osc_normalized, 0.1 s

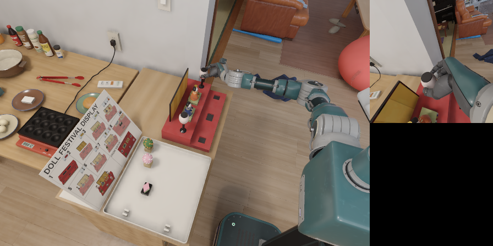R 535 -622 176, 82 0 -58, 0 -100 0, 28, tips 16 16 124, 16 74 125, 6 45 62, -10 42 56, -22 42 51. Base. Camera 379 319 1004, 15 -57 -81, -95 -31 5

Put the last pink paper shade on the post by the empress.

[0.003, -0.002, -0.003, -0.007, -0.012, 0.001, 0.47, -0.006, -0.031, 0.000, -0.006, 0.025, 0.000, 0.000, 0.000, 0.000, 0.000, 0.000, 0.000, 0.000, 0.000, 0.000, 0.000, 0.000, 0.000]
